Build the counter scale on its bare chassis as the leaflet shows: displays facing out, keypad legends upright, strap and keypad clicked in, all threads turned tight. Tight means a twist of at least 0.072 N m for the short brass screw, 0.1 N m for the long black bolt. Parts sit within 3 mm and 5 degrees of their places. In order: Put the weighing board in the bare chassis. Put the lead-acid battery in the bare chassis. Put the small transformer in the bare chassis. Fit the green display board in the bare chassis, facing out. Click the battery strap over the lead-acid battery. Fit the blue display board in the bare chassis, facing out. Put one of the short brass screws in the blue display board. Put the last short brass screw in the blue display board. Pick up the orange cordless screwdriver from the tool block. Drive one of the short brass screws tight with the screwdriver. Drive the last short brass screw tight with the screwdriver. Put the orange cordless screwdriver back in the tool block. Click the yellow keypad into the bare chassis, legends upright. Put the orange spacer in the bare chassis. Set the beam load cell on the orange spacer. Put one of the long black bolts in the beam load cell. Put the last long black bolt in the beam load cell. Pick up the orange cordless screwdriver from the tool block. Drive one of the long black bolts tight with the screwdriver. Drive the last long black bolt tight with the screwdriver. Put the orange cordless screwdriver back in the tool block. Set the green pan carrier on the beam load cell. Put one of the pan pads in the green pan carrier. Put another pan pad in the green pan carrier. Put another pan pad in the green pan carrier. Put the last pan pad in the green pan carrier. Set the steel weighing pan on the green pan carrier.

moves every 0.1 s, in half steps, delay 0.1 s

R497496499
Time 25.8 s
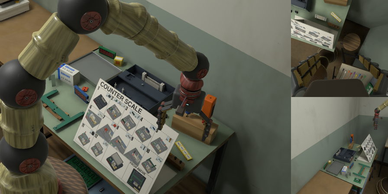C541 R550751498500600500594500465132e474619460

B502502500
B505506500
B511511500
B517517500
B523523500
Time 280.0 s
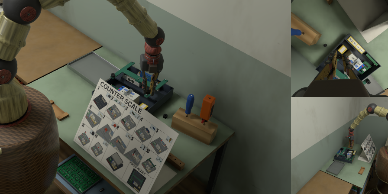C541 R525800609499600501401499484018e465654570

R495506508
R494514513
R493518516
R494520513
R495518508
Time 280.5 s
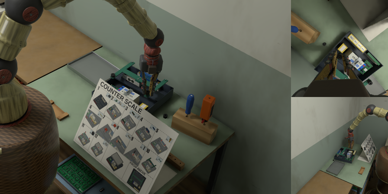C541 R525804612499600500401499485018e465657572

R497512502
R496506498
R498502497
hold
hold
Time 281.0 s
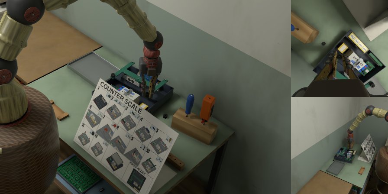C541 R525807613499600501401499485018e466659574

hold
R497496499500498500510
R497496499500498500509
hold
hold
hold
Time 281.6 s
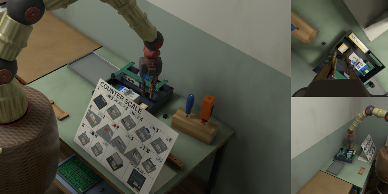C541 R525807613499600501401499484025e466659574

hold
R499490498
R501478497
R511462495499492498505
R530450491499482498500
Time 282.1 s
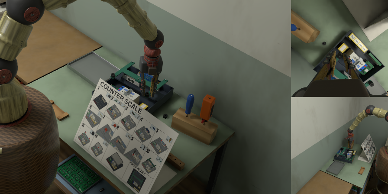C541 R525805613499600501401499483027e466658573

R551460488500472500500
R570490483500464500500
R574536483500462500500
R569576486499464498500
R551596488499472498500
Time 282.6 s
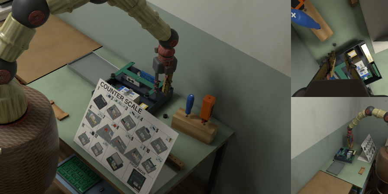C541 R539802610499600500409499459032e472662571

R531596493501482497500
R516576495502490496500
R501550495
R498522497501498497500
R496506498
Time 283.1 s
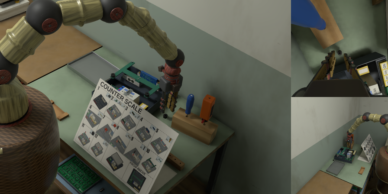C541 R548825608499600500416500445032e482680573

hold
hold
R498502501
R497510499
R497518499
R497524499
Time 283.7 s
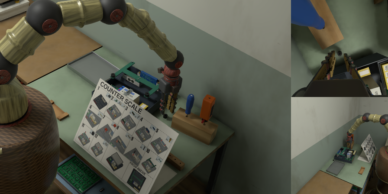C541 R548826608500600500417500445032e482682573

R496526498
R496522498
R497512499
R497506499
hold
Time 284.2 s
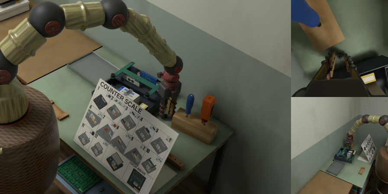C541 R548833608500600500416500445032e484687574

hold
R497496499499500498478
hold
hold
hold
